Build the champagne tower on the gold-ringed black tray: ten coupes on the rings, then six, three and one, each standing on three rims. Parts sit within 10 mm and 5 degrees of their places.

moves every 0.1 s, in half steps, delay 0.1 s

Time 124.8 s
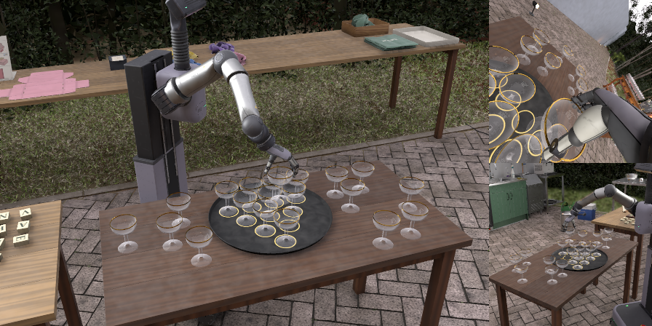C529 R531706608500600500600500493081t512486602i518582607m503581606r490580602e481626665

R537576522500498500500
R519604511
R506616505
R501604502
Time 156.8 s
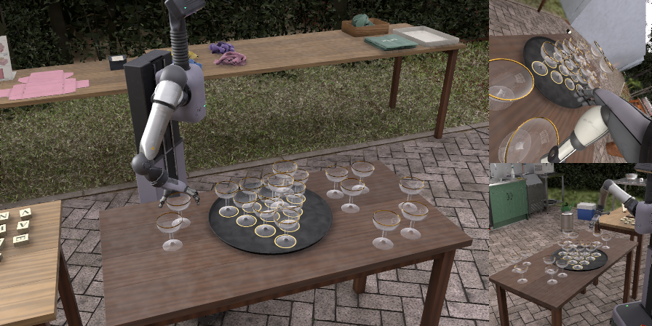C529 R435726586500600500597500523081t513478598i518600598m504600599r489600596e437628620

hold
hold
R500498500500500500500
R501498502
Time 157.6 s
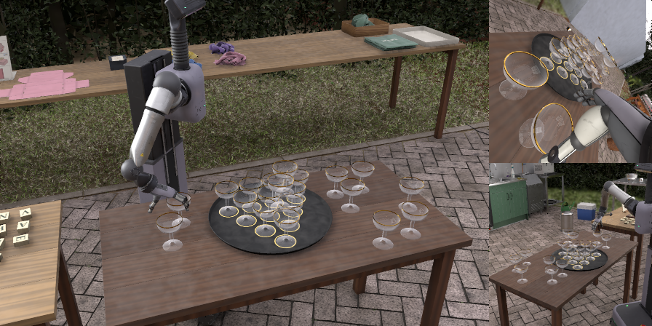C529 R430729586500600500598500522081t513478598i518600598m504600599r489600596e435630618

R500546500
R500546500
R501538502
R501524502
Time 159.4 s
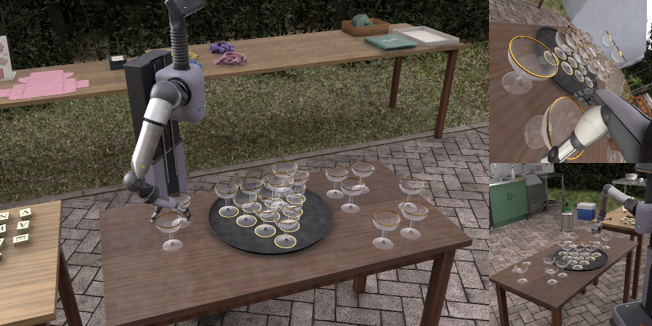C529 R431739586500600500598500522081t513478598i518600598m504600599r489600596e433636615

Rt500513506i500487507m500488506r501488506
Ri500485506m500488505r500488505
Rt500509503i500484503m500488502r500488502
Rt500501500i500497501m500490501r500489501
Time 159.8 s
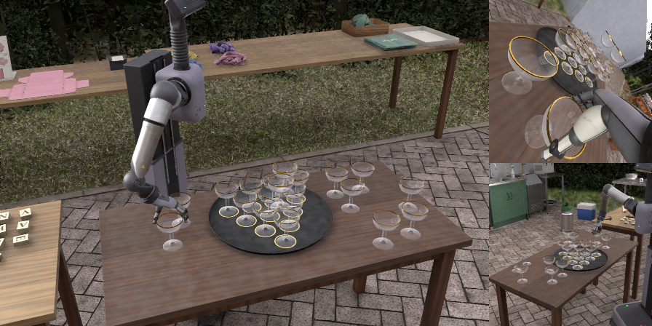C529 R431738586500600500598500522081t513487602i518587605m504587605r489587602e433636615

Ri500502499m500487500r500487500
Rt500502500i500499500m500499500r500495500
Rt499515504i500491502m500499501r500499500
Rt499527505i499484503m500497501r500498501
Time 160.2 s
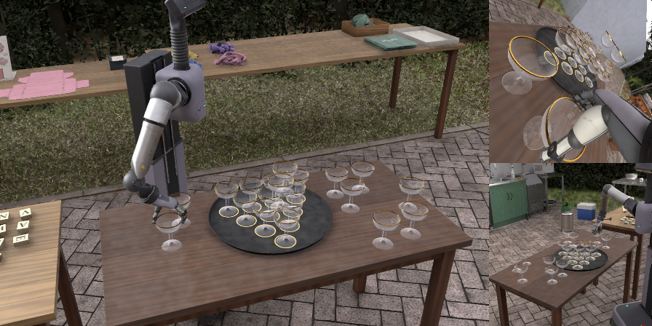C529 R431739586500600500598500522081t514486602i518585605m503582605r489580602e433636615

Rt499533504i499483502m500492500r500496501
Rm500491500r501495501
hold
Rt499530503
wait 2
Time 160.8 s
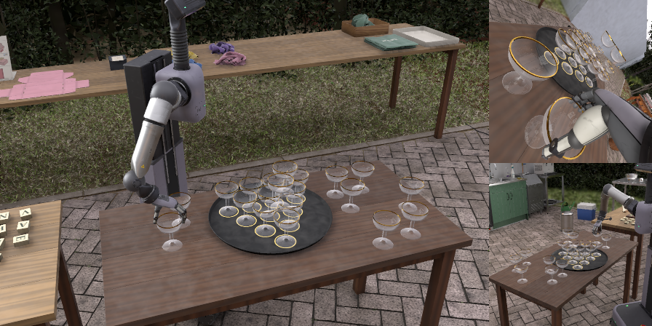C529 R431739586500600500598500522080t513489603i518582606m503583605r489582602e433636615

R501474502
R501446502
R501406502e518444534
R501378502e523432543
R502366503e525428552
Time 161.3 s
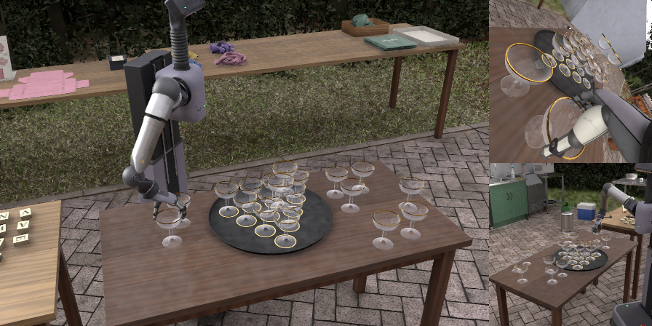C529 R431730586500600500598500522080t513489603i518582606m503583605r489582602e436629619

R506366505500498500500
R519388508500492500500
R535414516500484500500t498530503m501490500
R563444527500474500500
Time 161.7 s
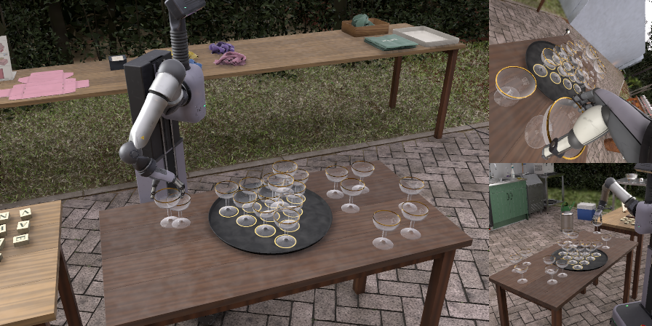C529 R432709586500600500597500524080t513489603i518582606m503583605r489582602e441619628

R588466536500464500500
R606478542500456500500
R611484546500452500500
R612486548500450500500e548492539
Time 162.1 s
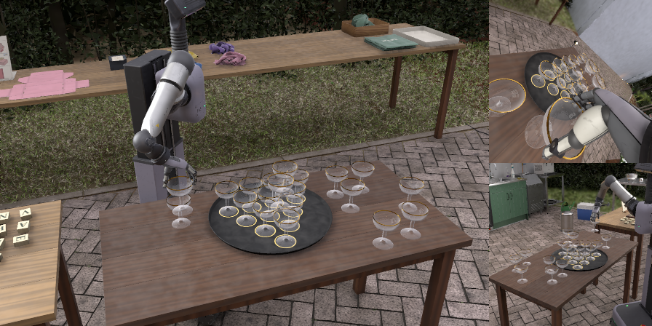C529 R446704592500600500590500543080t512489603i518582606m503583605r489582602e449616635

R614488546502450499500
R614486546502450499500
R615486548500450500500
R616486550500452500500
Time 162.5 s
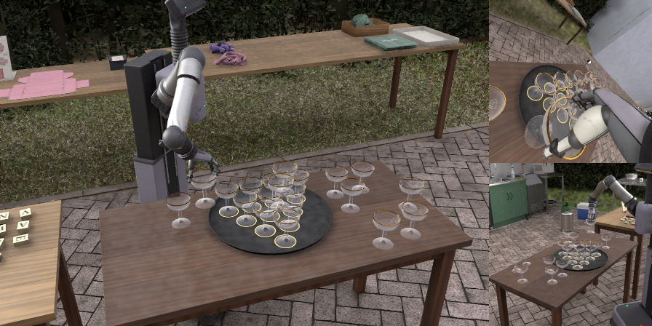C529 R462702598500600500577500564080t512489603i518582606m503583605r489582602e455615640

R619486550500452500500
R622486550500452500500
R623486552499450498500
R623488552500452497500
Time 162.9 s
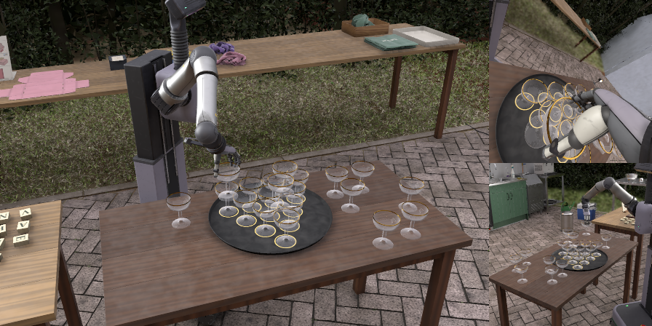C529 R484700606499600500553500585080t512489603i518582606m503583605r489582602e466618648

R619492550500454497500
R600506542502464499500
R576518533500472500500
R544518522
